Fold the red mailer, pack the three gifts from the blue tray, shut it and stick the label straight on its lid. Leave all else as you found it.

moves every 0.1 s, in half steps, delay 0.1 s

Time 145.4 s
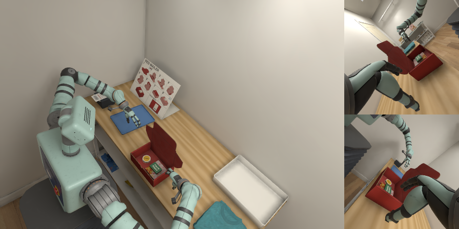C545 R528766394484594530455466583070t513498604i518580606m504581605e515742298 L467766490527594479425534557080t512507604i518414605m503415605e376698509

hold
hold
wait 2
L500496498
L502498498
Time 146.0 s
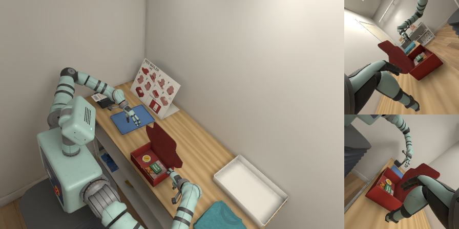C545 R528766394484594530455466583070t513498604i518580606m504581605e515742298 L467766490527594479425534557080t512507604i518414605m503415605e376698509

L500498498
hold
hold
B497497500
B489487500
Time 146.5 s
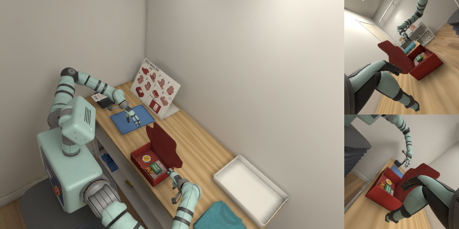C545 R528766394484594530455466583070t513498604i518580606m504581605e515742298 L467766490527594479425534557080t512507604i518414605m503415605e376698509

B479475500
B472468499
B471466499
B475471499
